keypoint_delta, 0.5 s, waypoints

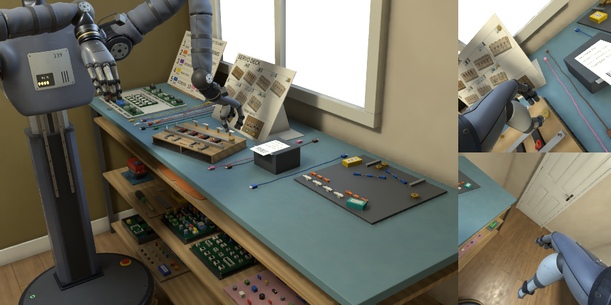R -340 376 1321, 0 100 0, 53 0 -85, 96, tips 15 -12 123, 21 106 124, 4 106 125, -13 107 122, -28 104 102. L -20 643 1719, 0 100 0, -81 0 -58, 30, tips 15 -24 124, 24 -70 126, 6 -70 125, -10 -40 66, -21 -39 60. Base. Camera 1544, -2 40 92, 100 5 0

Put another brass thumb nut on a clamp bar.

R500500500t500500500 L519473513524499478474499524t500501500m500500500r500500499l500500500 B500500500
